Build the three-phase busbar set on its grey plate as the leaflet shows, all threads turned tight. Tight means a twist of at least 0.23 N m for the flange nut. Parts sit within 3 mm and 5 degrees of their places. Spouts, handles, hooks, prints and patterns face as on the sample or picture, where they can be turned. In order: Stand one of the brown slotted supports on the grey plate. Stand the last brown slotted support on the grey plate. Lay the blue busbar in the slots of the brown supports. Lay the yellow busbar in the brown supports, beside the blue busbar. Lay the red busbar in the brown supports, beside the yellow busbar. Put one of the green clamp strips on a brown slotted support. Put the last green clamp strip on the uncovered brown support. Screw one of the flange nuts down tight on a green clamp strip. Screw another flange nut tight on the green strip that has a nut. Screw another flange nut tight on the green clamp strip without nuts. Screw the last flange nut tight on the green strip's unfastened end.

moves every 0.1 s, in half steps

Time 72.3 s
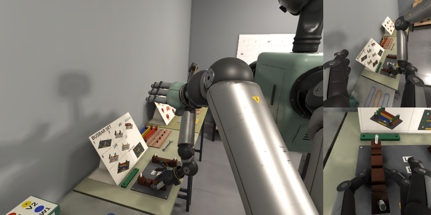C517 R489666453428563531532491594025t500478644i523578645m500521647r477586642e537561489 L508540397475536590590542508126t500576645i523426647m500426647r477426647e539560277

Rt500499500
Rt500497500m500501500
Rt500492500i500508496m500506500r500505496
Rt500491501i500514492m500508500r500509494
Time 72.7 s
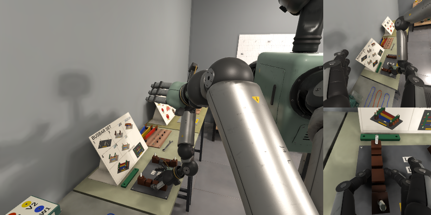C517 R489666453428563531532491594029t500476644i523579645m500523646r477587641e537561489 L508540397475536590590542508126t500576645i523426647m500426647r477426647e539560277

R502498501t500494501i500517489r500513491
Ri500516489m500503500r500511492
R502496501i500511492
R502484501t500499500i500507495r500504497
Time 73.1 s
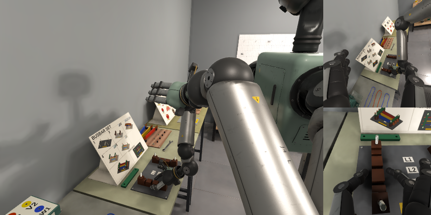C517 R489666453428563531532491594041t500470645i523598633m500529646r477599633e537561489 L508540397475536590590542508126t500576645i523426647m500426647r477426647e539560277

R502470501i500505496r500504497
R502452501
R502438501
R503432502
